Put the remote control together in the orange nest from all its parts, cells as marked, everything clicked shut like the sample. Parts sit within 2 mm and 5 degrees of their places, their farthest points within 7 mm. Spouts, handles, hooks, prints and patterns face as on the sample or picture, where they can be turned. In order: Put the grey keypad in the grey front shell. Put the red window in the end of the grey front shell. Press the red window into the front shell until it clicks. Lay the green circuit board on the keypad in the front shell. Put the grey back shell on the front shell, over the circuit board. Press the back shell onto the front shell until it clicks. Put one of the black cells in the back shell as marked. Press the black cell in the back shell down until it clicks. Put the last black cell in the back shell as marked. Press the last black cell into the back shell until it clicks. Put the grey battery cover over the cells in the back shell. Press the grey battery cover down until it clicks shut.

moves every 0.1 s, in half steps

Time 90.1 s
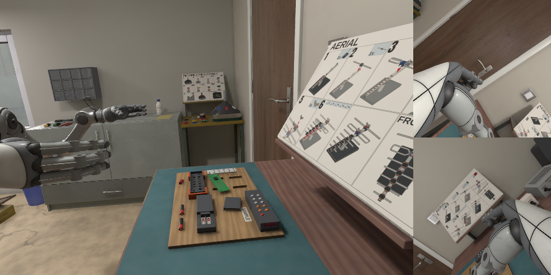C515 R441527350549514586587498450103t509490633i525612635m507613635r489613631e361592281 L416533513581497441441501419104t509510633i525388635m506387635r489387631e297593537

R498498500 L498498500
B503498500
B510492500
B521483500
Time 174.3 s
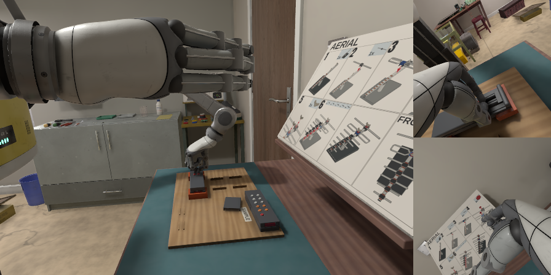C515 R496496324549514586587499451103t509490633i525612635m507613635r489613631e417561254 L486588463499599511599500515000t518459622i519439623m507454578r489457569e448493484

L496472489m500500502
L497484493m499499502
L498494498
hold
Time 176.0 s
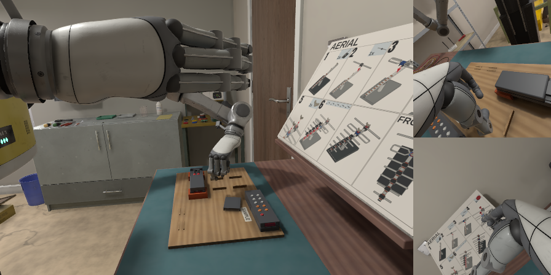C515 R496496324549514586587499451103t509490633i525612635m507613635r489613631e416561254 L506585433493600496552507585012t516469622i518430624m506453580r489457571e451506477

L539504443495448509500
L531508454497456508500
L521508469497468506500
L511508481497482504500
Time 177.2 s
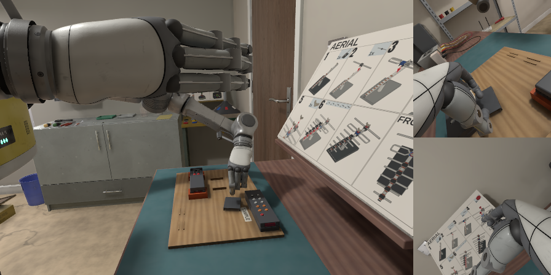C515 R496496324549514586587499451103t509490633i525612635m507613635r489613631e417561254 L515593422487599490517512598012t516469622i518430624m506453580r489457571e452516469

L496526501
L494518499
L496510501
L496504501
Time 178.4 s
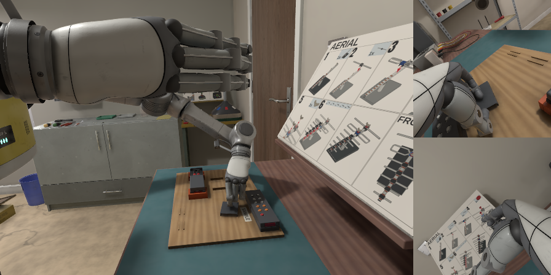C515 R496496324549514586587498451103t509490633i525612635m507613635r489613631e417561254 L512597413487599490517512598012t516469622i518430623m506453580r489457571e452517468

L486500472
L486500474i499497502
L487502480
L490500488i499497502
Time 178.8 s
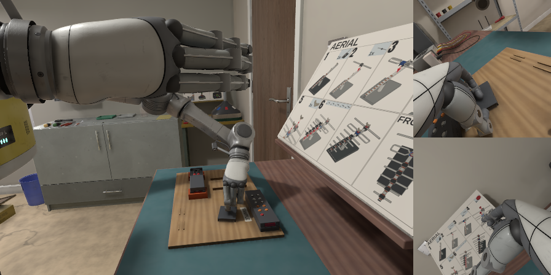C515 R496496324549514586587499451103t509490633i525612635m507613635r489613631e417561254 L510597408488599490517512598012t516469622i518430623m506453580r489457571e452516468

L492494497i499497502
L498486502t500502500i499495501
L497468504t499506500i499493500
L496452501t498509500i499493499
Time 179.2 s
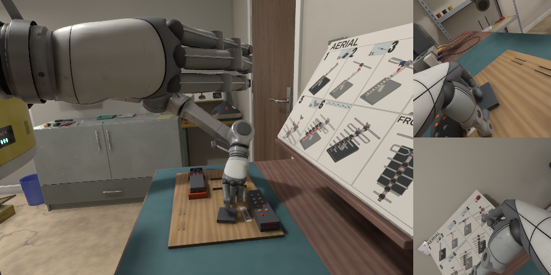C515 R496496324549514586587499451103t509490633i525612635m507613635r489613631e417561254 L509594407488599490517512598017t516471622i517424625m506453580r489457571e452514469

L496454501t498511501i499493499
L496468501t498510503i499493502
L498484502
Li500497502
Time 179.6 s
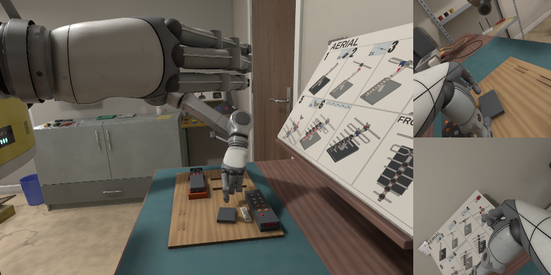C515 R496496324549514586587498451103t509490633i525612635m507613635r489613631e417561254 L509587407488599490517512598033t514483625i516415626m506453580r489457571e452508471

hold
hold
L494492501493484491500
L492486501489466482500
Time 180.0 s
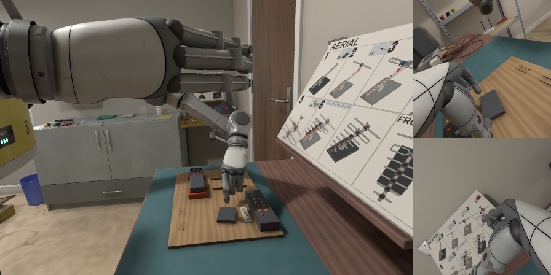C515 R496496324549514586587499451103t509490633i525612635m507613635r489613631e417561254 L510587407491599488513513598035t514484625i516414627m506453580r489457571e451508475

L489486504483450477500
L488488502479440477500
L488492500476436482500
L492494499477436490500
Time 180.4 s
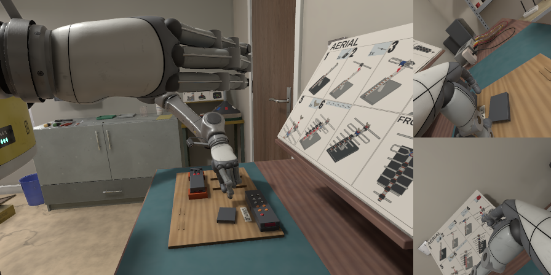C515 R495496324549514586587498451103t509490633i525612635m507613635r489613631e417561254 L509585407513596476475527593035t514484625i516414627m506453580r489457571e439510495

L494496499482436499500
L495498495487438508500
L495498493493438517500
L497498491498436524500
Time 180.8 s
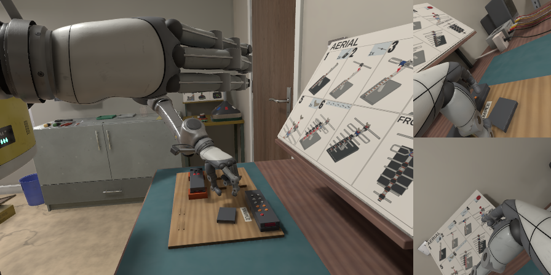C515 R496496324549514586587498451103t509490633i525612635m507613635r489613631e417561254 L508584406519595475434531569035t514484625i516414627m506453580r489457571e436508499

L499500492504436529500e546420450
Re500500500 L499502494507438531500e553416431
L497504495512444530500
L498506498514452526500
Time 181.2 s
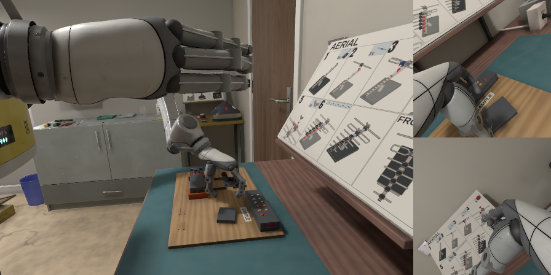C515 R496496324549514586587499451103t509490633i525612635m507613635r489613631e416561254 L508585404507599484406511532035t514484625i516414627m506453580r489457571e446492487

L498506500513466520500
L498506500508478511500
hold
L495500503
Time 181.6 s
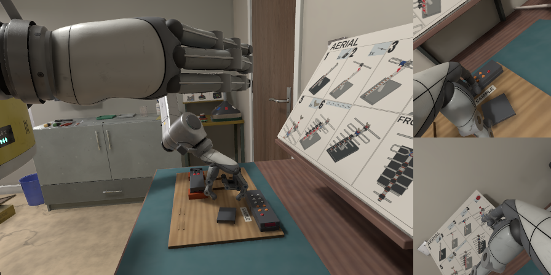C515 R496496324549514586587499451103t509490633i525612635m507613635r489613631e417560254 L508587404499600490401500515035t514484625i516414627m506453580r489457571e450485478

hold
hold
L498498500
hold
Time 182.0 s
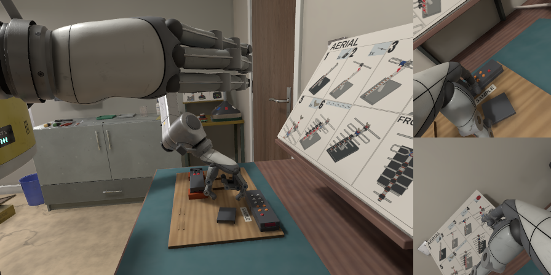C515 R496496324549514586587498451103t509490633i525612635m507613635r489613631e416560254 L508587404499600491401500515035t514484625i516414627m506453580r489457571e450485478

L498498500
L500498500
hold
hold
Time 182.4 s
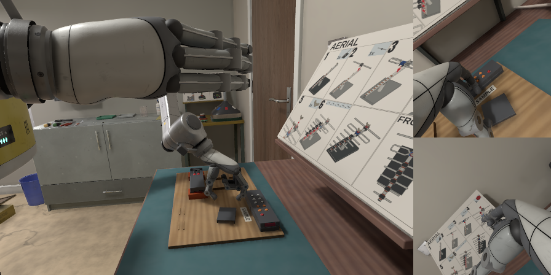C515 R496496324549514586587499451103t509490633i525612635m507613635r489613631e416560254 L508587404499600491401500515035t514484625i516414627m506453580r489457571e450485478

hold
L495514493
L494532485502500500500
L496538487e512530476
